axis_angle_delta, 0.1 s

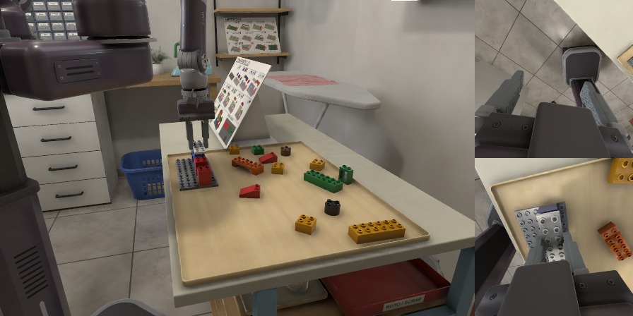R 322 -138 72, -1 0 -100, 71 -71 0, 31. L 411 263 312, -1 0 -100, -27 -96 0, 94. Base. Camera -341 -677 362, 79 49 -37, 52 -85 -2

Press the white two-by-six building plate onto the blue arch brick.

right position: -0.2 0.2 -0.6; gripper: 1.9
left position: 0.0 0.0 0.0
base: 0.0 0.0 0.0
